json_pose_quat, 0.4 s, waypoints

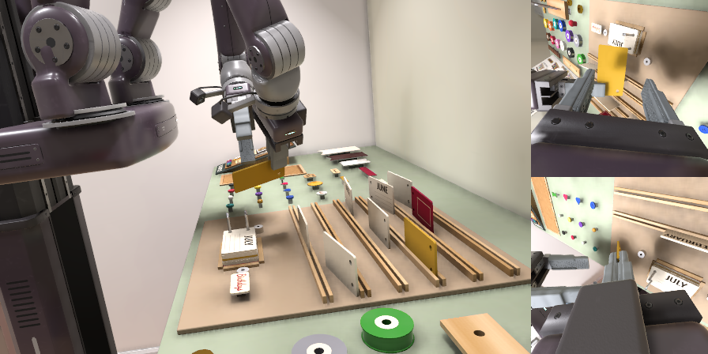R 340 -111 146, -2 60 -80, 26 -77 -58, 2. L 289 -42 167, -1 -71 -70, 2 70 -71, 70. Base. Camera 275 -832 292, 5 97 -23, 99 -9 -12
{"right": {"position": [0.340, -0.111, 0.146], "rotation": [0.313, -0.941, -0.128, -0.033], "gripper": 0.002}, "left": {"position": [0.289, -0.042, 0.167], "rotation": [0.002, -0.013, -0.923, 0.386], "gripper": 0.070}, "base": [0.000, 0.000, 0.000]}

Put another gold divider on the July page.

{"right": {"position": [0.332, -0.103, 0.144], "rotation": [0.373, -0.928, -0.012, -0.012], "gripper": 0.000}, "left": {"position": [0.289, -0.055, 0.154]}}
